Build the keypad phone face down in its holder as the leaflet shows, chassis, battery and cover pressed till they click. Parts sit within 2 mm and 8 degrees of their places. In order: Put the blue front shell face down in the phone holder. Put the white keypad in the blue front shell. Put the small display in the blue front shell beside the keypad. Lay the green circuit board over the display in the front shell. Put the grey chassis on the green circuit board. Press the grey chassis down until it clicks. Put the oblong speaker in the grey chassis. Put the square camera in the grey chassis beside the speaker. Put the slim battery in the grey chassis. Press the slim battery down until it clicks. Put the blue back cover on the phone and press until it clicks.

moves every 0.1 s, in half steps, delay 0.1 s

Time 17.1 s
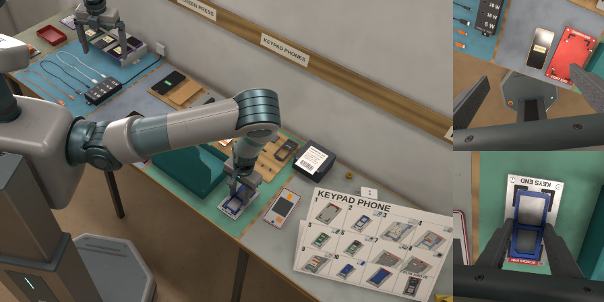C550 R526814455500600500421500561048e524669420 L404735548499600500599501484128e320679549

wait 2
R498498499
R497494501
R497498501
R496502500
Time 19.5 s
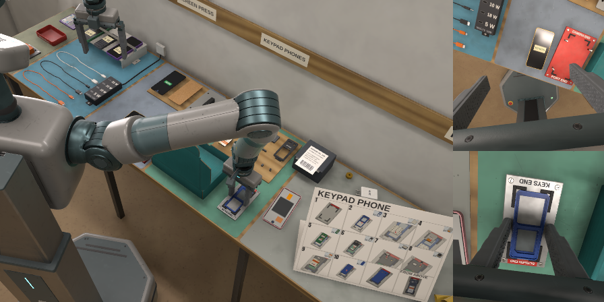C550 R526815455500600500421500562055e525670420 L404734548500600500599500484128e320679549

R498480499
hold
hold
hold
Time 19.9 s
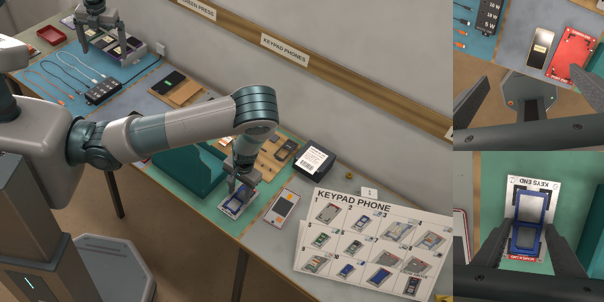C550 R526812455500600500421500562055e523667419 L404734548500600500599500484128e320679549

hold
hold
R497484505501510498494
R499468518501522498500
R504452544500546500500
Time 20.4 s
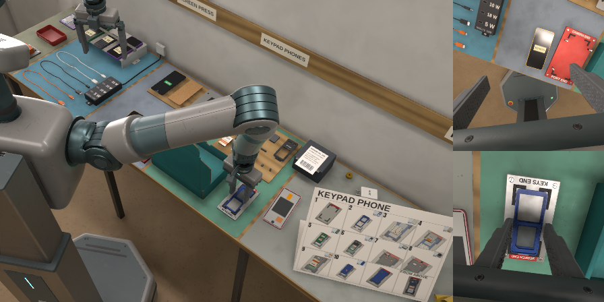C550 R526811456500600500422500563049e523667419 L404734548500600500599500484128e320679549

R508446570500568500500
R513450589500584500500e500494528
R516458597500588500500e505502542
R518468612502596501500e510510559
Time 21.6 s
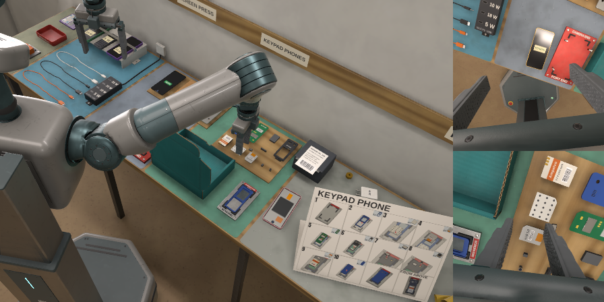C550 R528803505500600499550501587049e523668450 L404734548499600500599501484128e320679549

R484532532503522499500
R490518513503510499500
hold
hold
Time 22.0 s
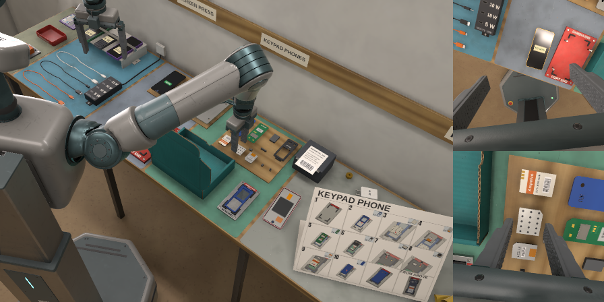C550 R526808511500600500561500579049e521671461 L404734548500600500599501484128e320679549

hold
R498498499
R498500499
R500512500e501512514
R500522500e501520522
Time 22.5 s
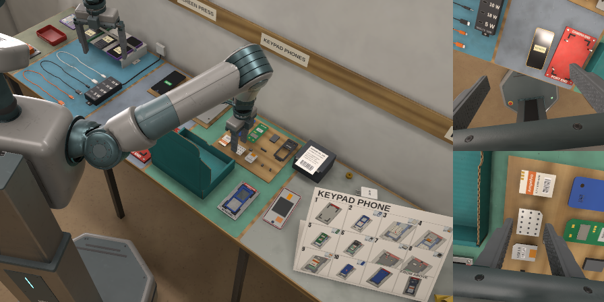C550 R526809512500600500561500579049e521671462 L404734548500600500599500484128e320679549

R500528500
R497526501
R498516499
R497508498
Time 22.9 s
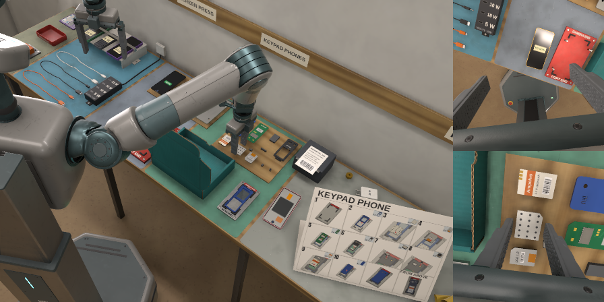C550 R526812512500600500561500579049e521674465 L404734548500600500599500484128e320679549

hold
hold
hold
R498496499500500500489
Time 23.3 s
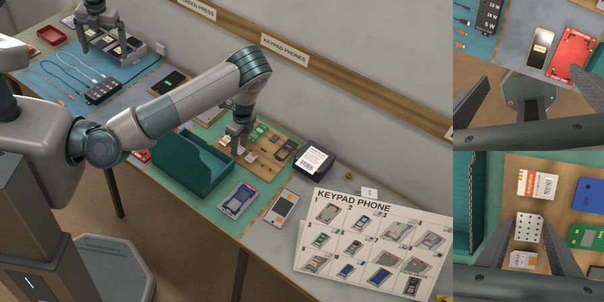C550 R526814512500600500561500579049e521675465 L404734548500600500599500484128e320679549

hold
hold
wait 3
R509488489
R521480475500506500500
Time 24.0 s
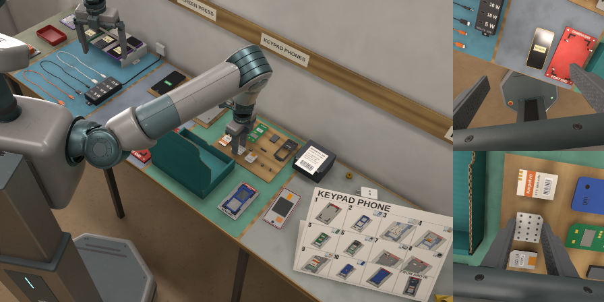C550 R526814512500600500561500579040e521675465 L404734548500600500599500484128e320679549

R541478441500526500500
R552484406500552500500
R543492377500578500500e500470444
R523496365500596500500
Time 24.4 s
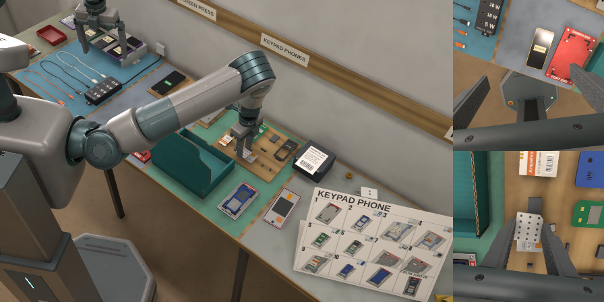C550 R532811504500600500571500570040e523673456 L404734548500600500599500484128e320679549

R492494362498608499500
R470492360498614499500
R452492356498616499500
R443492356498616499500
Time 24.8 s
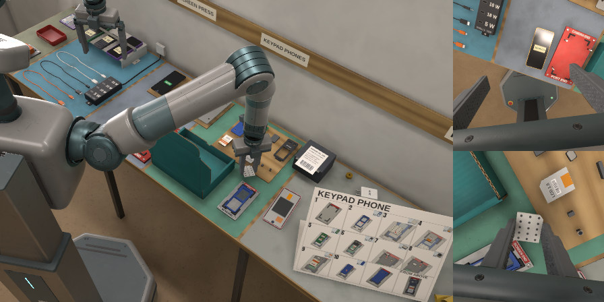C550 R534811481500600501599500517040e520664452 L404734548500600500599500484128e320679549

R441496362500608500500
R447500379500592500500
R462510411499566502500
R477516445497540501500
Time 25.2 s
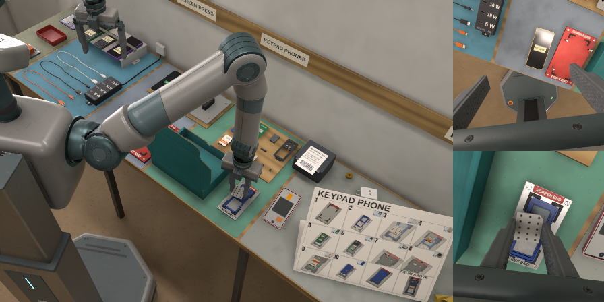C550 R524811457500600501588500453040e516659454 L404734548500600500599500484128e320679549

R490514473
hold
hold
R497498498
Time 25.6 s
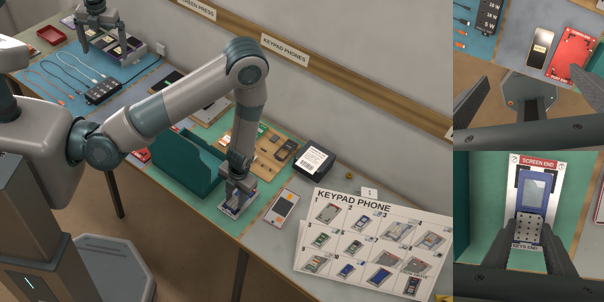C550 R522813450500600500579500438040e517661453 L404734548499600500599501484128e320679549

R498498496500500500500
hold
R498500499
R498502499
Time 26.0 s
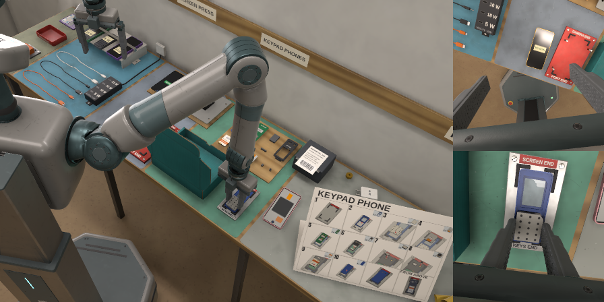C550 R522813450500600500579500438040e517661453 L404734548500600500599500484128e320679549

R498504499
R498504499
hold
hold
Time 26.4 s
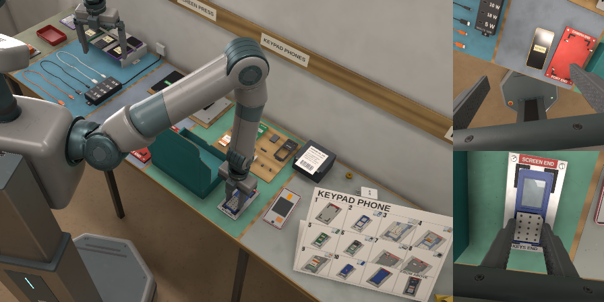C550 R522814450500600500579500438040e518662454 L404734548500600500599500484128e320679549

hold
R497498498500500500507
hold
R497496498
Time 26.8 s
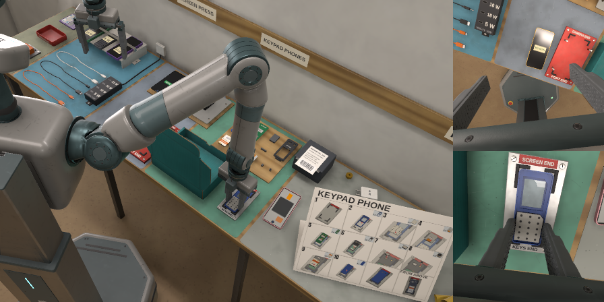C550 R522814450500600500579500438047e518662454 L404734548500600500599500484128e320679549

R498484499
R498474499
R498476499
hold
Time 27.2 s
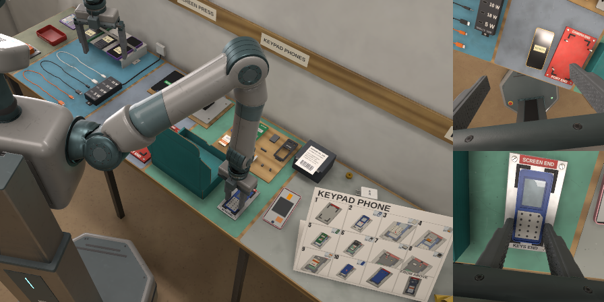C550 R522813450500600500579500438047e517660453 L404734548500600500599501484128e320679549

hold
hold
hold
hold
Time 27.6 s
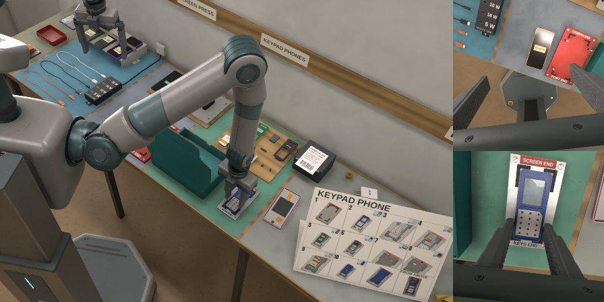C550 R522811450500600500579500438047e516659452 L404734548500600500599500484128e320679549

R500488507500500500496
R507480520
R519474550
R531476578
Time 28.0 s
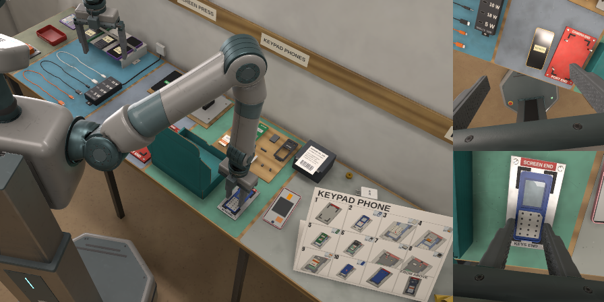C550 R522810451500600500579500438043e516658452 L404734548500600500599500484128e320679549

R541484600
R545490609
R546494612
R542496615
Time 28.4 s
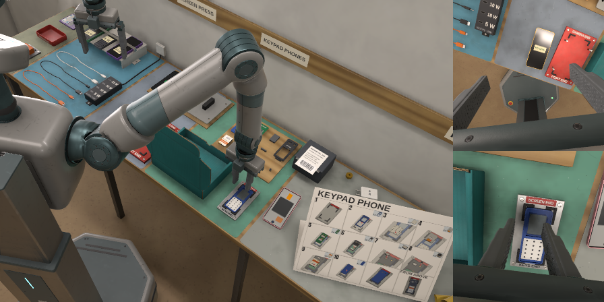C550 R529807467500600499579500438043e514657455 L404734548500600500599500484128e320679549

R537496616
R530494617
R522496610
R516498597
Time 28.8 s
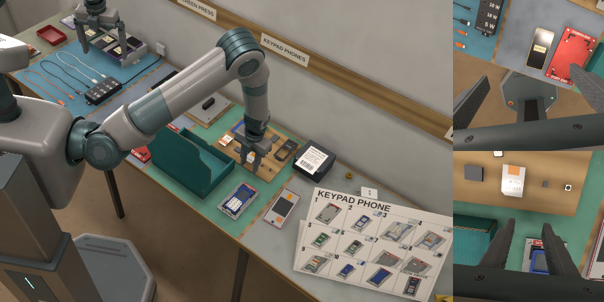C550 R535807484500600499579500438043e514660462 L404734548500600500599501484128e320679549

R509504572
R503508546
R501506522
R499502506
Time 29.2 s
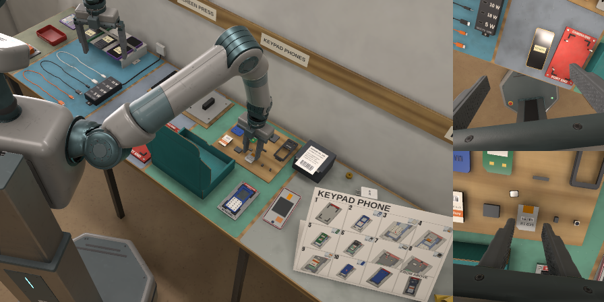C550 R538807501500600499579500438043e514665469 L404734548500600500599500484128e320679549

hold
hold
hold
R499512497
